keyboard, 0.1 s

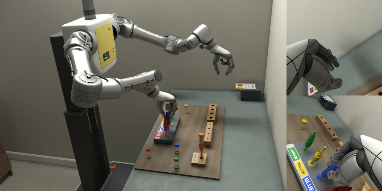R 57 667 1196, 2 100 1, 97 -2 24, 8, tips 16 35 134, 26 58 135, 7 61 135, -11 46 60. L 370 535 1366, 0 100 0, -96 0 28, 28, tips 15 -29 134, 26 -72 136, 7 -73 135, -11 -44 71. Camera 793, -4 42 91, 100 10 0

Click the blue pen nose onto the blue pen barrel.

R> f4 s1 x8 thumb 0 0 -1 index 1 -1 0 middle -1 -1 0
